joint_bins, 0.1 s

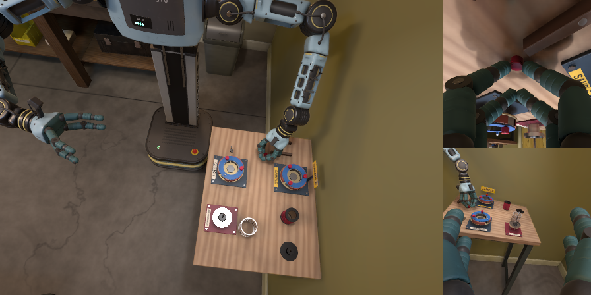R joints 75 59 -89 91 -3 49 151, 531 -101 307, 15 99 -7, 95 -12 29, 112, tips 19 -66 131, 19 66 131, -19 66 131, -19 -66 131. L joints 7 95 -51 98 119 -28 -148, 382 453 24, 32 -28 -90, 64 77 -1, 11, tips 18 13 131, 19 -14 131, -19 -7 130, -19 6 130. Torso joints 763. Base. Camera 803 239 906, -44 4 -90, -10 99 9

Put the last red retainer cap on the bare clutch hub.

128 128 128 128 128 128 128 255 128 128 128 128 128 128 128 128 128 128 128 128 128 134 130 134 124 129 137 0 128 128 128 128 128 128 128 128 128 128 128 128 128 128 128 128
